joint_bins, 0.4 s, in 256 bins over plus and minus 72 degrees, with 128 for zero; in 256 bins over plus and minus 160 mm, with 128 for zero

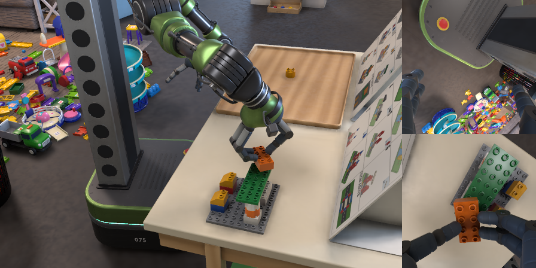R joints 55 36 58 39 -85 102, 487 -683 856, 0 -1 -100, -92 -39 1, 21, tips 0 -19 128, 12 20 131, -12 20 130. L joints 11 0 40 12 -108 18, 142 210 557, -50 -10 -86, -74 -47 48, 126, tips 0 75 145, 12 -74 147, -12 -74 147. Torso joints 635. Base. Camera 505 -1519 1478, -14 82 -56, 99 13 -6

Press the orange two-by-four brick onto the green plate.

129 129 125 114 154 166 13 128 128 128 128 128 128 128 128 128 128 128 128 128 128 128 255 128 128 128 128 128 128 128 128 128 128 128 128 128
